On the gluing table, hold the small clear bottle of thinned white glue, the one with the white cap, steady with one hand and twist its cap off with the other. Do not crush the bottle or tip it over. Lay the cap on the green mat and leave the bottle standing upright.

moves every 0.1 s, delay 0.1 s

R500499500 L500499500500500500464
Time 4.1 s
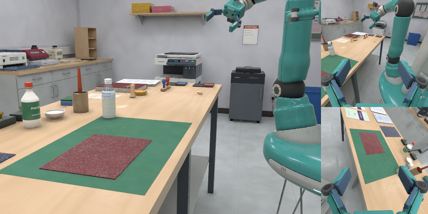C513 R554486545434550443425462554096e613460509 L584488430490507599600499510096e654468399

R497502501 L498500500498500504500
R493506503499501500500 L494501501496499510500
R488511505498502500500 L490502502493499517500
R483515507498503501500 L487503502489499523500
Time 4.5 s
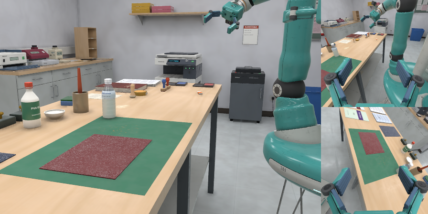C513 R551488546434549444425462555096e614460510 L582489430489510599599510510085e654468399

R478519509498504501500 L483504502486500529500
R475523510497505501500 L480505503483501534500
R472525511496506501500 L478507503481502536500
R472525511497506501500 L477507503480504537500
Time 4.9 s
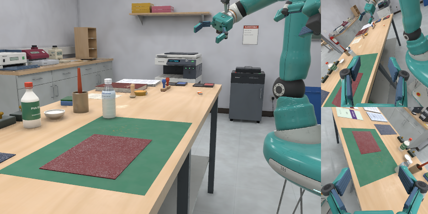C513 R541498549430546446429464561096e617459518 L574491431481526595583556501060e652467400

R472525511497506501500 L477507502478507536500
R471526511496506501500 L478507502477508535500
R471526511496506501500 L478507502477510534500
R472525511497506501500 L478507502476511532500
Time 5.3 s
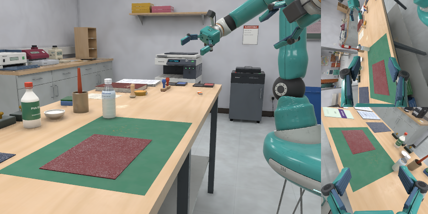C513 R528510554425542449435467569096e615459530 L564495432472544586541586469060e649467402

R472525511497506501500 L478507502476513531500
R471525511496507501500 L478507502475515530500
R471525511495507501500 L478508502474516529500
R471525510496507501500 L478508502473517527500
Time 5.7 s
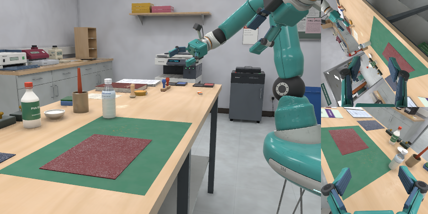C513 R515522558420538454442471576096e607462541 L553499433465559573490575434060e645467404

R471525510496507501500 L478508502472519525500
R471525510495507501500 L478508502472520524500
R470525511495508502500 L478508503472521522500
R470524510495508502500 L479508502471523520500
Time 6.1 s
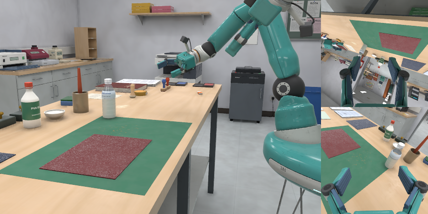C513 R502534562415534459450476583096e597467551 L543503434459572556447531421060e639467408

R470524509495509502500 L479509502471524519500
R470524509495509502500 L478509502471524517500
R470524509494509501500 L478508501470525514500
R470524509493510501500 L478508502469526513500
